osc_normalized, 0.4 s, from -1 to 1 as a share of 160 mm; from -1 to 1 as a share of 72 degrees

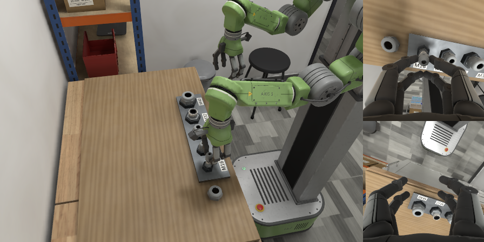R 349 -103 134, 0 0 -100, -39 92 0, 65, tips 18 -40 147, 18 40 147, -18 40 147, -18 -40 147. L 493 250 88, 0 0 -100, 17 -99 0, 17, tips 19 17 146, 18 -16 147, -18 -6 143, -18 7 143. Base. Camera 709 789 832, -14 -68 -72, -98 19 1

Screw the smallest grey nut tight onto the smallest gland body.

[0.003, 0.011, -0.006, 0.000, 0.000, 0.000, -0.02, 0.000, 0.000, 0.000, 0.000, 0.000, 0.000, 0.000, 0.000, 0.000, 0.000, 0.000, 0.000, 0.000, 0.008, -0.004, 0.000, 0.000, 0.000, 0.97, 0.000, 0.000, 0.000, 0.000, 0.000, 0.000, 0.000, 0.000, 0.000, 0.000, 0.000, 0.000, 0.000, 0.000, 0.000]
